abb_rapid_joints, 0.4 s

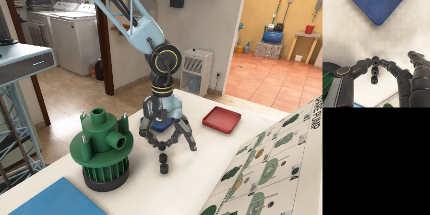R joints 18 48 31 102 -37 38 9, 737 67 44, 3 2 -100, 91 42 4, 19, tips 0 -23 175, 30 94 176, 0 19 177, -30 95 177. Torso joints 565. Base. Camera 896 -412 467, -29 81 -51, 94 35 3
MoveAbsJ [17.6,48.1,31.2,102.2,-36.9,38.0,9.4], vmax, fine, tool0;
g_MoveTo 18.9;
Set_thumb [0.0,-23.3,175.3];
Set_index [30.3,94.2,176.0];
Set_middle [0.0,18.9,177.5];
Set_ring [-30.3,94.6,176.7];
Set_torso [565.0];
Set_base [0.0,0.0,0.0];

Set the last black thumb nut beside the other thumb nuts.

MoveAbsJ [17.2,48.8,30.4,102.5,-37.7,36.6,9.7], vmax, fine, tool0;
g_MoveTo 3.9;
Set_thumb [0.0,-10.9,171.1];
Set_index [30.3,94.8,175.9];
Set_middle [0.0,-2.6,167.9];
Set_ring [-30.3,94.5,176.8];
